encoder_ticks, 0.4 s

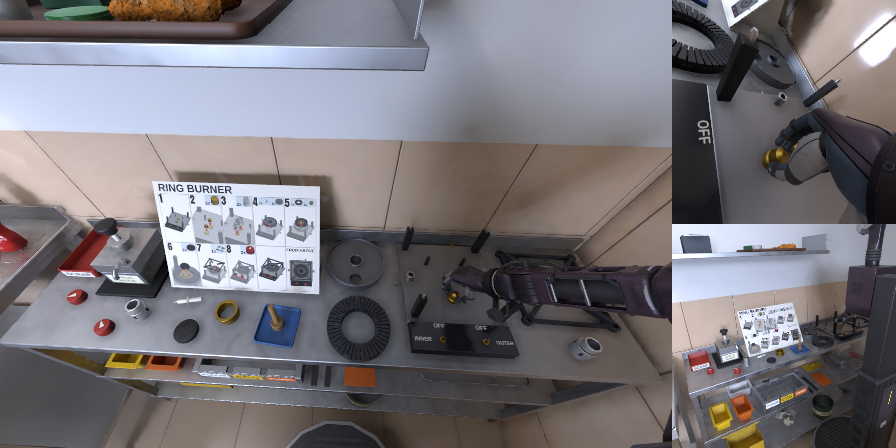R joints 90 56 -144 88 12 5 72, 468 -285 53, 1 0 -100, 76 65 0, 22, tips 12 22 104, 20 56 105, 5 57 105, -8 34 54, -18 33 49. Torso joints 805. Base. Camera 130 1 676, 67 4 -74, 5 -100 0
3069,2690,410,3055,2182,2107,2871,22,12,22,104,20,56,105,5,57,105,-8,34,54,-18,33,49,805,0,0,2048

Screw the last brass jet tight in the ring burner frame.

2932,2584,605,2710,1776,2689,2749,21,13,21,104,20,54,105,5,54,105,-8,34,55,-18,33,50,806,0,0,2048
